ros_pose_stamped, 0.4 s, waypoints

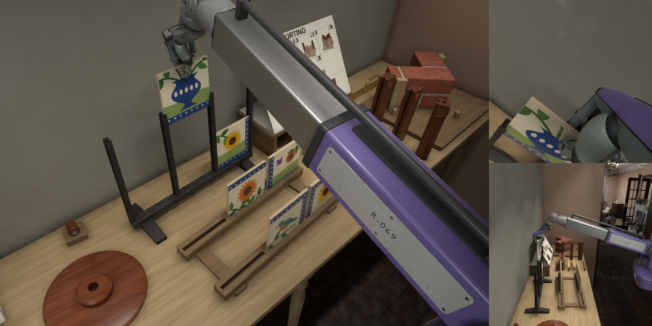R 866 181 441, -2 -6 -100, 96 28 -4, 3, tips 15 36 121, 22 54 121, 5 55 122, -8 29 70, -16 29 62. Base. Camera 30 384 904, 67 -30 -68, -41 -91 0
pose: {position: {x: 0.8658, y: 0.1812, z: 0.4415}, orientation: {x: 0.599, y: 0.800, z: -0.030, w: 0.010}}
gripper: {position: 0.0034}
thumb: {thumb_x: 0.0147, thumb_y: 0.0363, thumb_z: 0.1214}
index: {index_x: 0.0222, index_y: 0.0541, index_z: 0.1209}
middle: {middle_x: 0.0054, middle_y: 0.0553, middle_z: 0.1219}
ring: {ring_x: -0.0079, ring_y: 0.0287, ring_z: 0.0699}
little: {little_x: -0.0161, little_y: 0.0292, little_z: 0.0617}
base: {forward: 0.0000, left: 0.0000, turn_left: 0.000}

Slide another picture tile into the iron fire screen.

pose: {position: {x: 0.8658, y: 0.1811, z: 0.2808}, orientation: {x: 0.599, y: 0.800, z: -0.030, w: 0.010}}
gripper: {position: 0.0000}
thumb: {thumb_x: 0.0181, thumb_y: 0.0617, thumb_z: 0.1084}
index: {index_x: 0.0205, index_y: 0.0423, index_z: 0.1162}
middle: {middle_x: 0.0055, middle_y: 0.0431, middle_z: 0.1154}
ring: {ring_x: -0.0082, ring_y: 0.0286, ring_z: 0.0672}
little: {little_x: -0.0153, little_y: 0.0297, little_z: 0.0635}
base: {forward: 0.0000, left: 0.0001, turn_left: 0.000}
